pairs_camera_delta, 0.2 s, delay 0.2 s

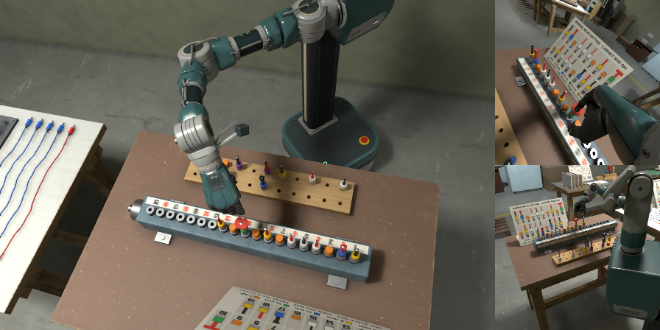R -20 94 965, 30 41 86, 24 84 -49, 16, tips 15 25 124, 15 68 126, 6 43 71, -10 41 63, -22 40 58. Base. Camera 1874, -13 -47 -87

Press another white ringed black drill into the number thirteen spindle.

position x=+98 y=-26 z=+27 rotation rx=+0.1 ry=-0.1 rz=+0.1 grip=-1 thumb thumb_x=+0 thumb_y=+0 thumb_z=+0 index index_x=+0 index_y=-1 index_z=+0 middle middle_x=+0 middle_y=+0 middle_z=+3 ring ring_x=+0 ring_y=+0 ring_z=+2 little little_x=+1 little_y=+0 little_z=+1 | base forward=+0 left=+0 turn_left=+0.0
